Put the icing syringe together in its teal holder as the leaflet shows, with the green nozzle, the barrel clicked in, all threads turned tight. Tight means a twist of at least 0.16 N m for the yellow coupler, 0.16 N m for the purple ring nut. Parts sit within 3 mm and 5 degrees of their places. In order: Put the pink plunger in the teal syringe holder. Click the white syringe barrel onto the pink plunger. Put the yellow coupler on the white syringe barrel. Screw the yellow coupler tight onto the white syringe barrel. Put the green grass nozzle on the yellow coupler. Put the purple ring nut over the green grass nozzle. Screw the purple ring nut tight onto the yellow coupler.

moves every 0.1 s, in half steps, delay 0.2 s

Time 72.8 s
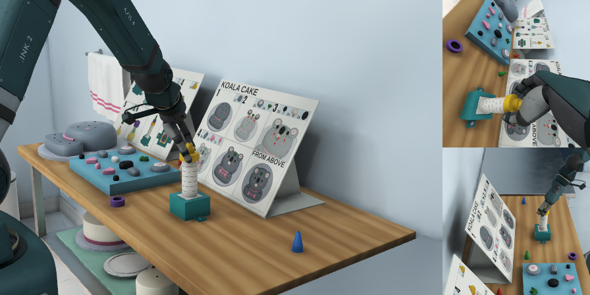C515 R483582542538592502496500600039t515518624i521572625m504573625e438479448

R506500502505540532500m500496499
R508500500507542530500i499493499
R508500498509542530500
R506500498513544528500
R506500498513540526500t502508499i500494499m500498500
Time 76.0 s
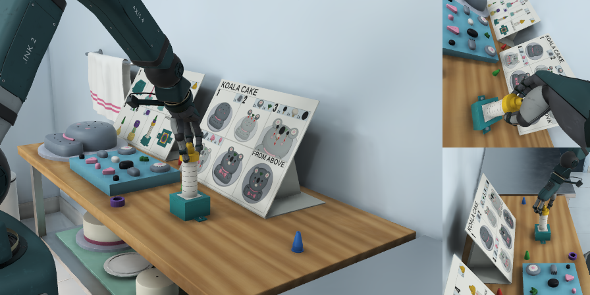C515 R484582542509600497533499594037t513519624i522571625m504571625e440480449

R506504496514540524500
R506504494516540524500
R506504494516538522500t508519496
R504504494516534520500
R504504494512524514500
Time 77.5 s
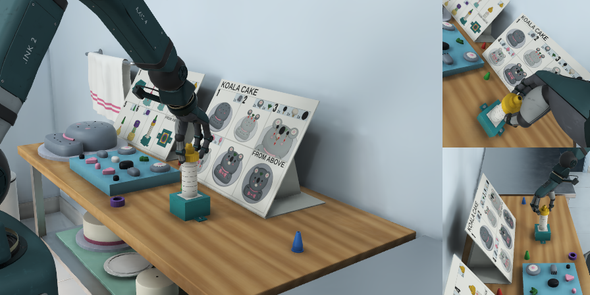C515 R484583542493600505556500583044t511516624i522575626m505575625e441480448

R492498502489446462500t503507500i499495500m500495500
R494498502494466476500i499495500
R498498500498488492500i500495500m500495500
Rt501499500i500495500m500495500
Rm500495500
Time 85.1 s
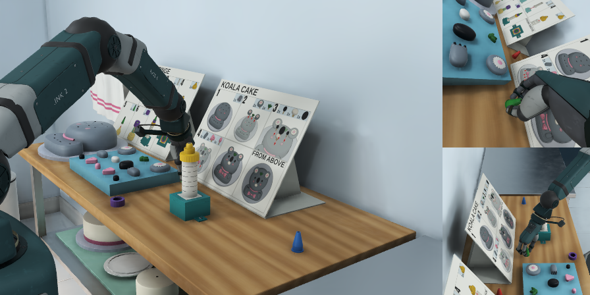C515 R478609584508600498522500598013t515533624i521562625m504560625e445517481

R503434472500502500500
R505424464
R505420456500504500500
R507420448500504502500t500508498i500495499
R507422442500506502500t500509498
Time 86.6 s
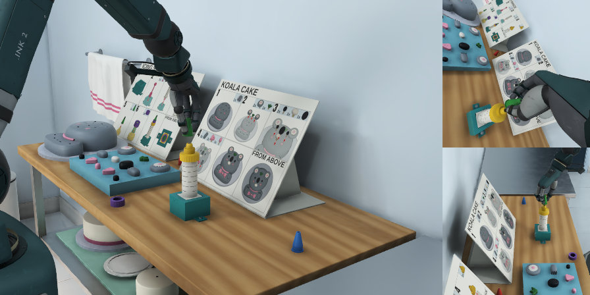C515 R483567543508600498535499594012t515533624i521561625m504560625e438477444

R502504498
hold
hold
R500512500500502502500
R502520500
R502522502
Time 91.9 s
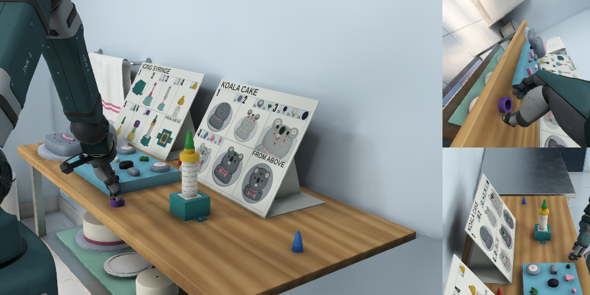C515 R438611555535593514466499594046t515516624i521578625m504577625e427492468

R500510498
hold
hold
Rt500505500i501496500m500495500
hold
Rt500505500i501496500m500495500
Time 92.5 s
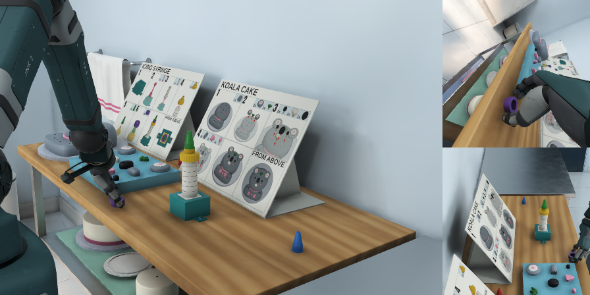C515 R438615555539591517461500592046t515516624i520578625m504577625e426494470

R500502500t500504500i500496500m500495500
Rt500504500i500496500m500495500
Rt500504500i500496500m500495500
Rt500504500i500495500m500494500
Rt500499500m500500499
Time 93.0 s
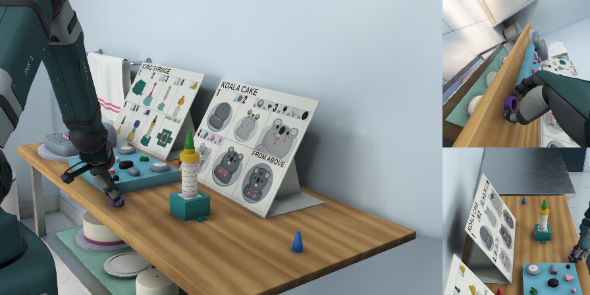C515 R437615555539591517461500592034t515523624i521574625m504570626e426494470

Ri500495500
Ri500495500
Ri500495500
Ri501494500
Ri501496500
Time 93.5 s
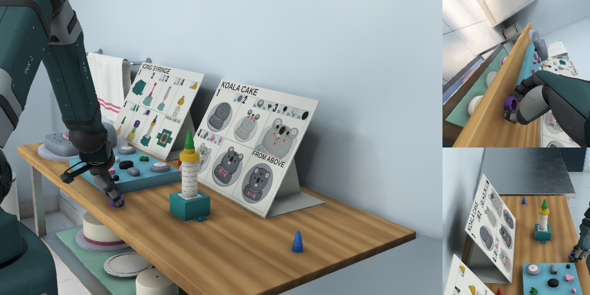C515 R437615555539591517461500592032t515522625i521569626m504569625e426494470

Rt501507499i500496499m500499500
Rt501512498i500494498m500498500
Rt501515497i500491497m500497499
R502498498t501513497m500496499
R502492498t501513497i500489497m500495499
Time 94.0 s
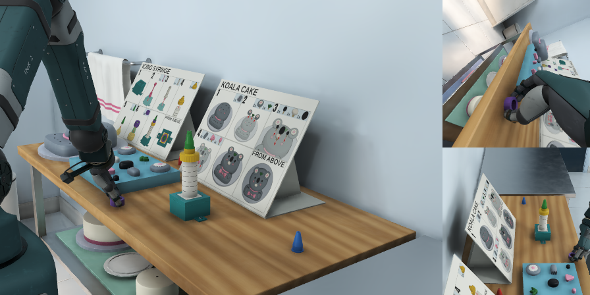C515 R437615555539591517461499592029t515524624i521567626m504569625e426494470

R502482500t501511498i499491498m500496499
R502472500500500500500t501509498i499493498m500497499
R500474500
R500486500
hold
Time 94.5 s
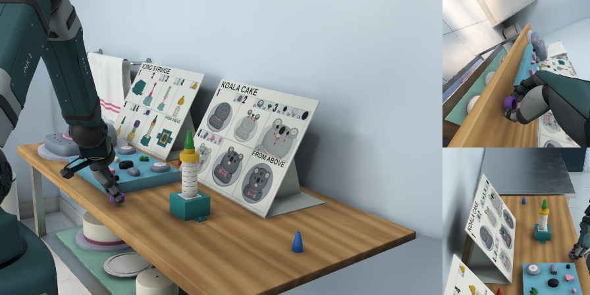C515 R438612555539591517461500592028t515524624i521567625m504568625e426492468

hold
hold
R510476498500502500500
R520452496500504500500
R532428493500506500500
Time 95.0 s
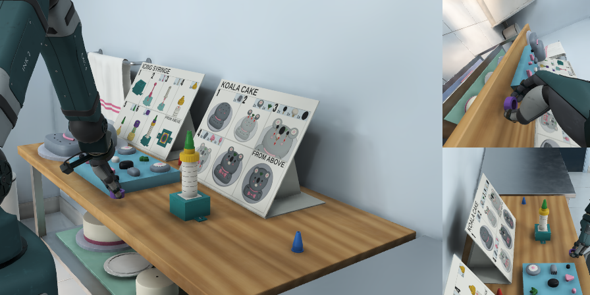C515 R438609555539591516461500592028t515524624i521567625m504568625e426491467

R542416491500508500500
R550412491500508498500
R558414489500510498500
R564416489502512498500
R566420487502512498500
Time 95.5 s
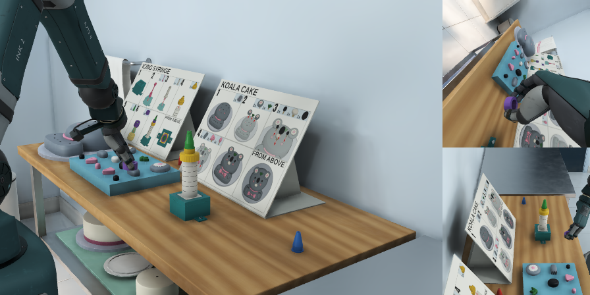C515 R448589553540590514467500594028t515524624i521567625m504568625e428482455

R570422483500512498500
R574426481500512498500
R580432478500514498500
R584442476502514498500
R579462474502514498500t501511498i499492498m500497499
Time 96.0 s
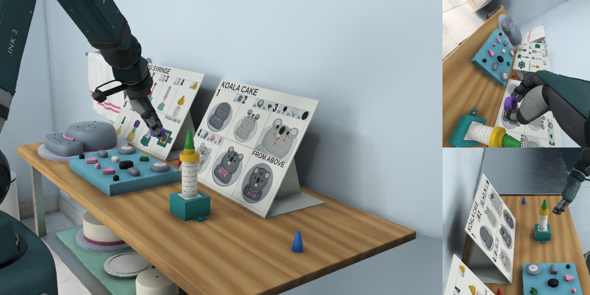C515 R466567548543590511478499597028t515524624i521567625m504568625e430475443

R572486475500512498500t501510498i499493498
R548506483500508498500
R524518492
R508514496i500493499
R504506498
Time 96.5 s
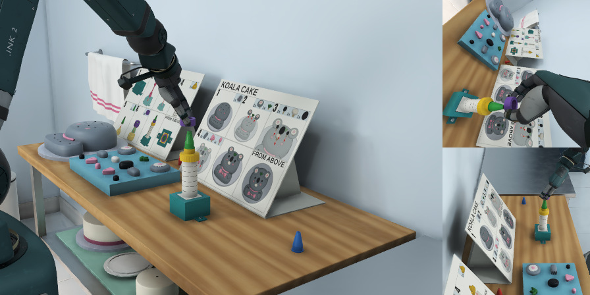C515 R482561543545589507488499599028t515524624i520567625m504568625e433474439

hold
hold
R502514498
R502528498498498498500
R500540500
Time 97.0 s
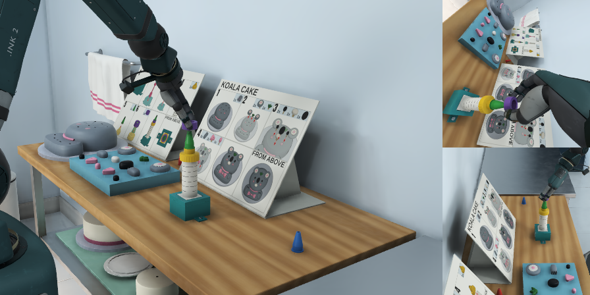C515 R483564542546589507488499599028t515524624i521567626m504568625e434474439

R500544500
R500536500
R500524498
R498518498
R500514500
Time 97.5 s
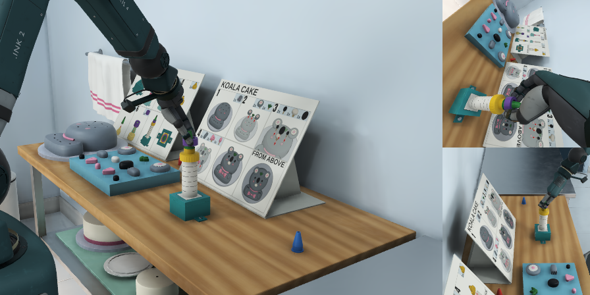C515 R483573542546589506487500599028t515524624i521567626m504568625e436476443

hold
hold
R504502502498514514500t500512497i500491497
R506500504497530530500m501496499
R508500504499536534500
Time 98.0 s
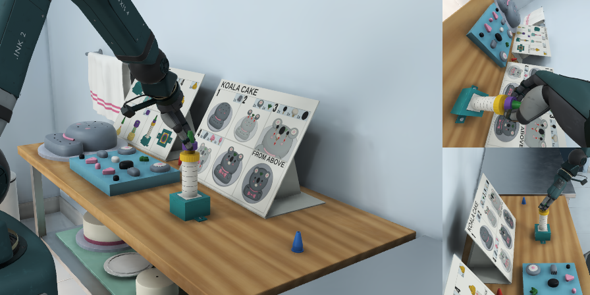C515 R483575542545589506488499599028t515524624i521567626m504568625e436477444

R508500502501538532500t502512498i499493498
R508500500505538530500m500497499
R508500500507540530500
R508500500507540528500
R508500498509540528500t503510498i500494498m500498499
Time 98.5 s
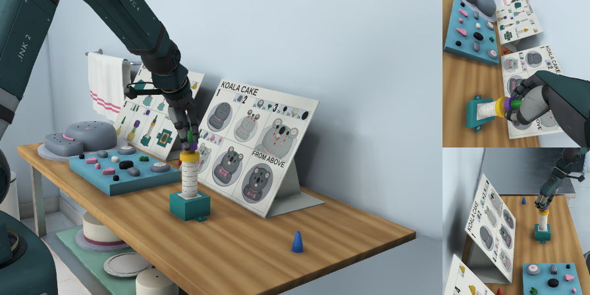C515 R483575542517599497523500597028t514524624i521566625m505567625e438478447

R508500498513540526500t503509499i500494499m500498500
R508502496514540524500t503508499
R506502496516540524500i499494499
R506502496518540524500t502509498i499493498
R506502494520538522500t501508498i499494498
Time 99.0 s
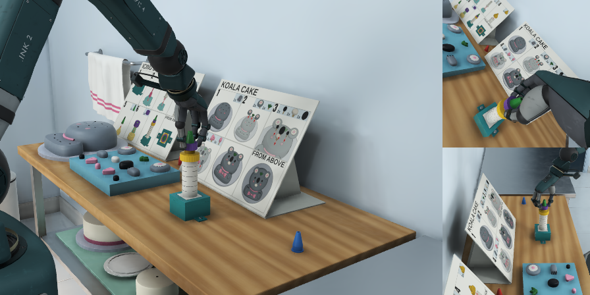C515 R484575542492600506557500582028t515524625i521567626m504567625e440479446

R504502492522538522500t501509498
R504502492524538522500t501508499
R504502492526536519500
R502502492530534517500
R502504492530530515500t501506499i500495499m500499500
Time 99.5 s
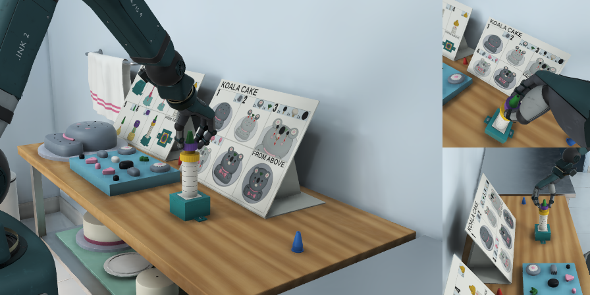C515 R485576542478592532583500556029t515524625i521567625m504567625e439477443

R502502494518518510500t500502500i500498500
R500500500502502500500t500499500i500501500m500501500
R498498508474472483500t500497500i500503500m500503500
R498496512449442467500t500496500i500504500m500505500
R494496514445424455500
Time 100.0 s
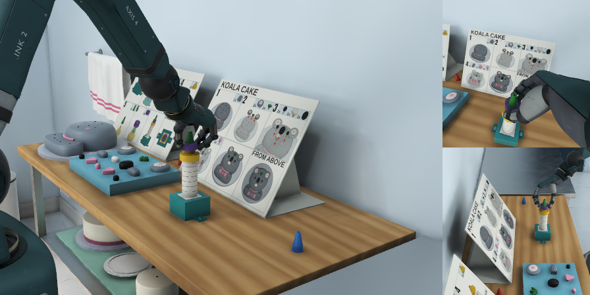C515 R485576541477585547590499544031t515522625i521568626m504568625e439476442

R492496510453418451500
R488498506465416449500t500500499i500502500
R486502504475414444500
R486504500485416438500t500501500
R486504496493420432500m500501500
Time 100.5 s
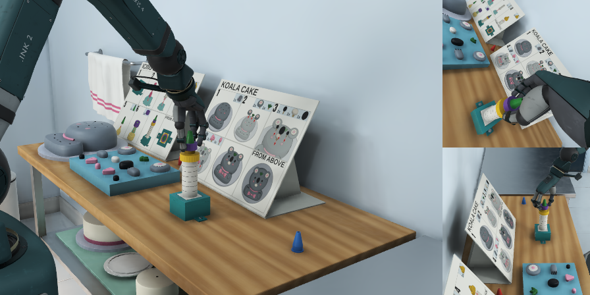C515 R484576542507600498537499593039t515519625i521572626m504573625e440479446

R486508494505426426500
R486510492511436426500t500506500i500494500m500495500
R492506494509462452500m500495501
Rt500501499i500494499m500495500
R500500500500498498500i500496500m500495500
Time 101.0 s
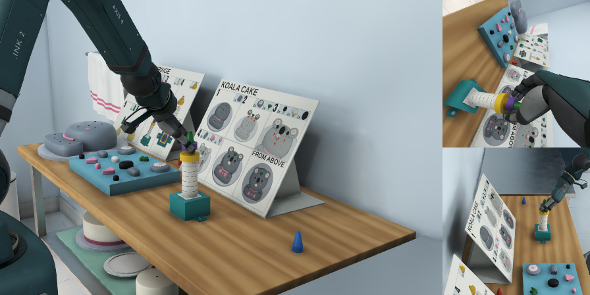C515 R483577542562576520470500595034t515522625i521570626m504571625e436476444

R500500500500500500500t499500500i500499500m500494500
Ri500499500m500499500
Rt500506499i499497499m500500499
Rt501510498i499494498m500499498
R502500500498502504500t501512498i500493498m500497499
R504498502494514522500t501510498i500493498m500496499
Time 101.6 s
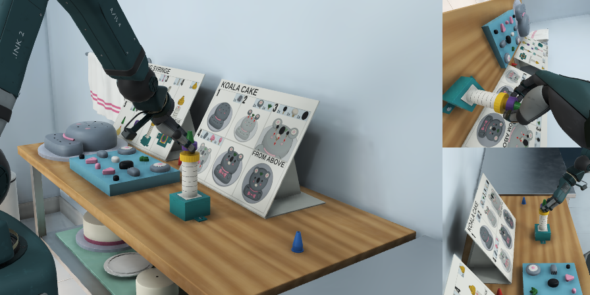C515 R483577542564573522468500595031t515521625i521567626m504567626e435476444

R506498504491528540500t501511498i500492498
R508498506491538546500
R508496506493542546500
R508496504497544544500
R508498502501546540500
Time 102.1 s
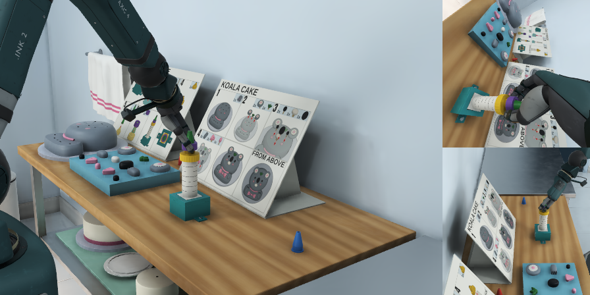C515 R483577542547588507486499599029t514523624i521566625m504566625e437477445

R508498502507548538500
R508498500509550538500
R508498498511550536500
R508498498515552534500
R506498496519550532500
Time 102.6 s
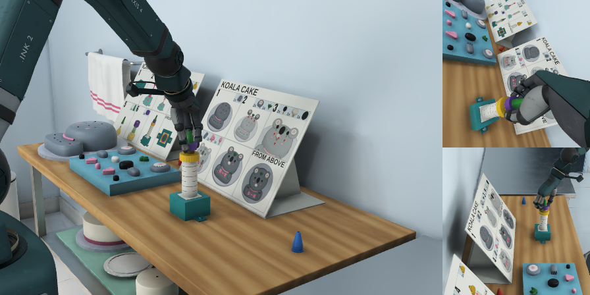C515 R484577542508600497535500594028t514523624i522566625m504566625e439479447

R506500496523550530500t504511498
R506500494525550528500
R506500492529548527500
R504502492533546525500
R502502492537544525500
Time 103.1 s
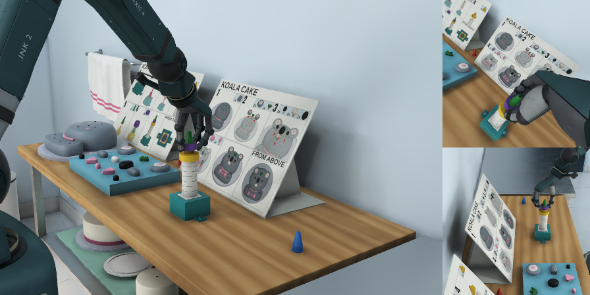C515 R484577542482596520574500567028t515523624i522566625m504566625e440478445

R502504490540542523500
R502504490540536521500t502508499i499494499m500498500
R500502494524520512500t501503500i500498500m500499500
R500500500500500500500t500499500i500501500m500501500
R498498508468472483500t500497500i500503500m500503500
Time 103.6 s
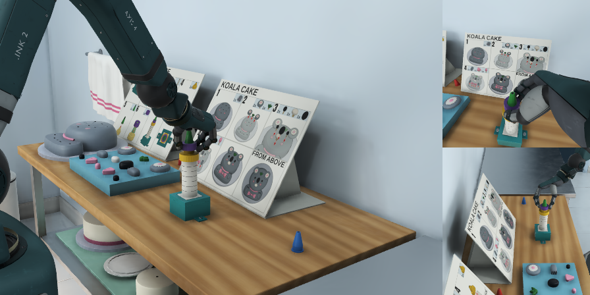C515 R485577541478578558593500536029t515522625i521567626m504566625e439476442

R498494514441444467500t500496500i500504500m500505500
R496494514437424455500
R492496512447416451500t500500499i500504500m500504500
R488496508459412445500m500503500
R486498504471410441500t500502500
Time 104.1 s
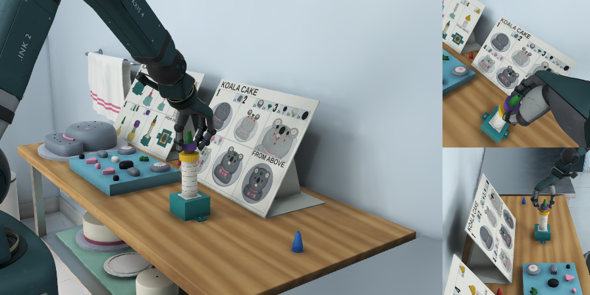C515 R484577542486598515568499573038t515518625i522571626m504571625e440478445

R486502500481410436500
R486504498491414430500
R486506494502422422500
R486506492512434424500
R492504492509462450500
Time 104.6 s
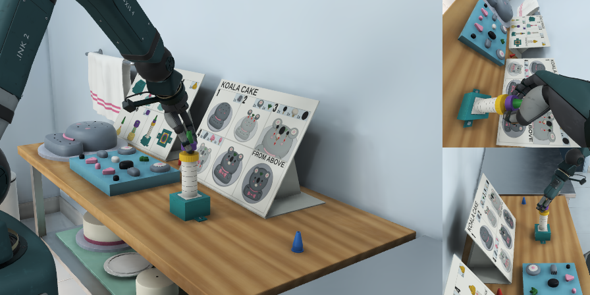C515 R483577542542590505492499600038t515520624i521573626m504573625e437478446

R498502498504486482500
hold
R500500500500500500500
Rt500505500i500493500m500496500
hold
R500500500498502504500t500505500i500493499m500496500
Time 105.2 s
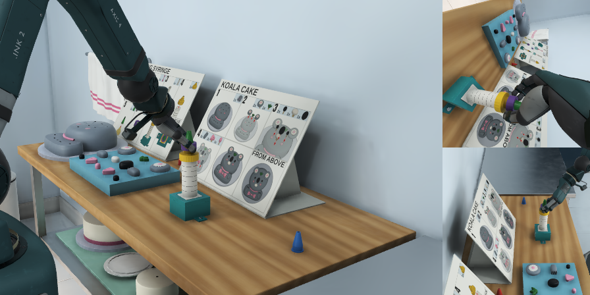C515 R483577542564573522468500595038t515520624i521573626m504573625e435476444

R502500502494514522500t500500499i500498499m500496500
R506498506489528540500m500496500
R508498506489538546500t501500500m500498500
R508496504493542546500t501506500i499497500m500501500
R508496502499546544500t501510498i499495499m500500499
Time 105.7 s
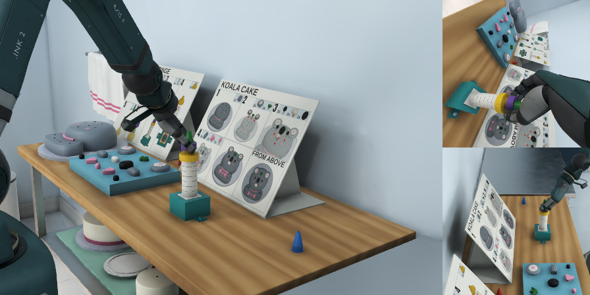C515 R483577542554583512478500598031t514522624i522568625m504568625e436477445

R510496502503548540500t501512498i499493499m500498499
R510496502505548538500i500492498
R508498502509550536500
R508498500513550534500
R510498498515550532500
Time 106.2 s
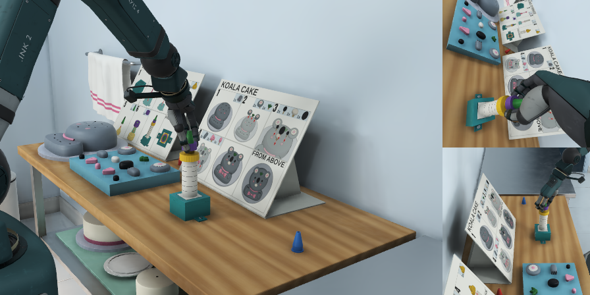C515 R483577542518598496521500598029t514524624i521568626m504567625e439479447

R508498496517550532500
R508498494521552530500
R506500492525550530500
R506500492529548527500
R504502492533546525500
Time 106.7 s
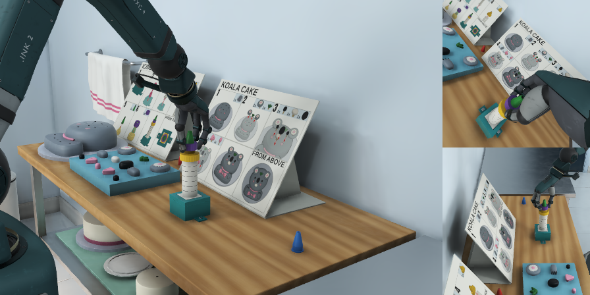C515 R484577542488599510564500577028t514524624i522567625m504567625e440478446

R504502490537544525500
R502504490540542523500
R502504490542536521500t502508499i499494499
R500502492526520511500t501503500i500498500m500499500
R500502498502500500500t500499500i500501500m500501500
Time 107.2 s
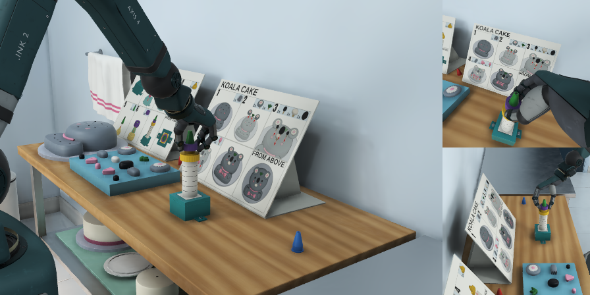C515 R485577542477585548590500543028t514524624i522567625m504567625e439477443

R498498508466472483500t500497500i500503500m500503500
R498494514439442465500t500496499i500504499m500505500
R496494516437424455500
R492496512447416451500t501499500i500503500
R488496508459412445500
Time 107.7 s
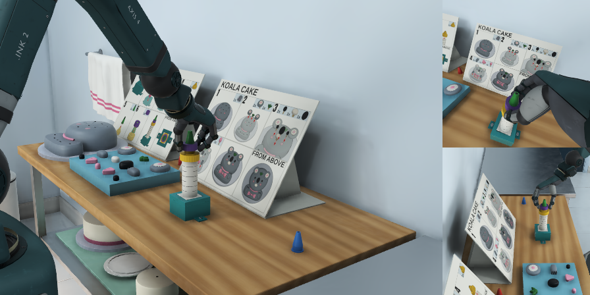C515 R485577542479591535584499555035t514521624i522571626m504570625e440477444

R486498504471410441500
R486500502481410434500i499500500m500501501
R486504498491414430500
R486506492502422422500
R486506490510434422500t501505500i500494500m500495500
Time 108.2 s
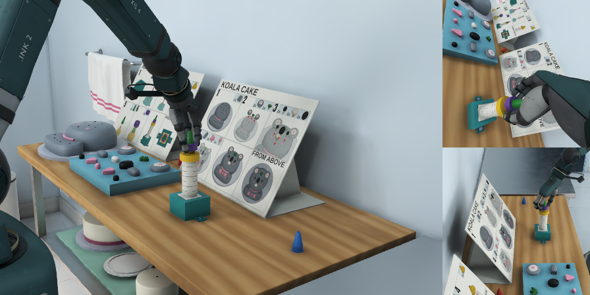C515 R484577542523597498515499599038t515520624i522574626m504573625e438478447

R490504492509460450500
Rt500505500i500494500m500494500
R500502502500498498500t500499500i500494500m500495500
R500500500500500500500i500499500m500494500
Rt500505499i500497499m500499499
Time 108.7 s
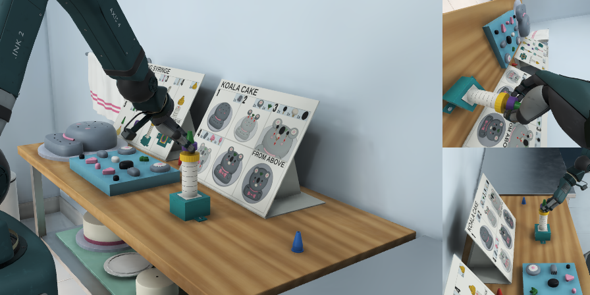C515 R483577542564573522468500595031t515522625i521568626m504569626e435476444

Rt500511498i500496499
Rt501514497i500493498m501498498
R502500500500502504500
R504500504494514522500m500496499
R506498506489528540500
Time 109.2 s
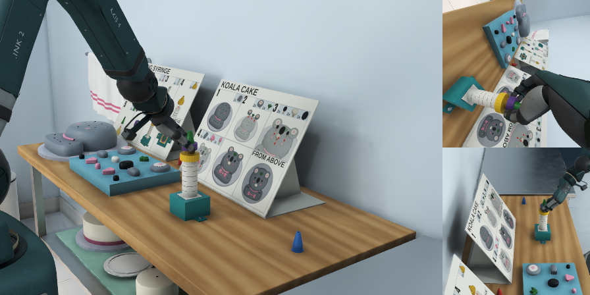C515 R483577542564573522467500595030t515523624i521567626m504568625e435476444

R508498506491538546500
R508498506493542546500
R508498506497544544500
R508498504501548542500t502509498
R510498502505550538500t502508499i499495499m501497499
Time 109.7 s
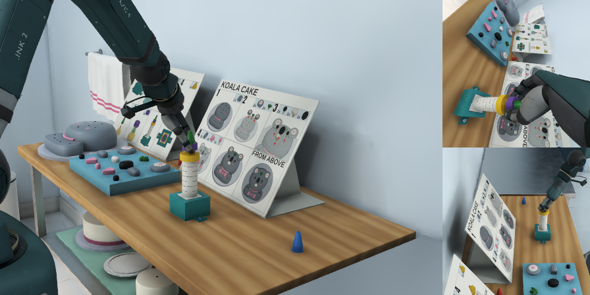C515 R483577542540592503494500600028t514524624i522567625m504567625e437478446

R510498500509550536500
R508498498513550534500t502508499m500498499
R508500498515552532500
R508500496519552532500
R506500494521550530500
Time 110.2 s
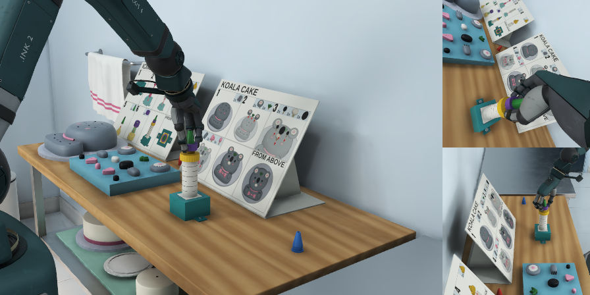C515 R484577542504600498539500592028t515524624i521567626m504567625e440479447

R506502492525548528500
R506502492529548527500
R504502490533548527500
R504504490537544525500t501508498i500494498m500496499
R502504490540542523500m500497500
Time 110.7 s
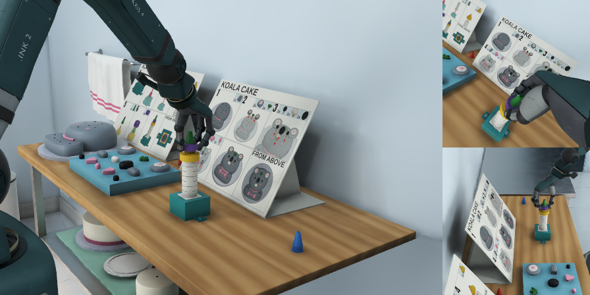C515 R484577542482596520574500568028t515524624i521567626m504568625e440478445

R502504490540536521500t501506499i500496499
R500504494526520511500t500502500i500499500m500499500
R500502498502500500500t500499500i500501500m500501500
R498500508466472483500t500497500i500503500m500504500
R498496514439442467500t500496500i499504500m500505500
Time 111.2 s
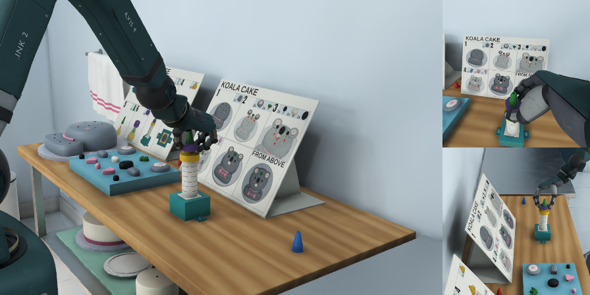C515 R485577541478577559594499535029t515523624i522567626m504568625e439477443

R494494516437424455500t500497500
R492494512447414451500t500499500i500503500m500501500
R490496508459412445500i500503500
R488498504471410441500t500501500m500501500
R484500502481412436500i500501500m500501500
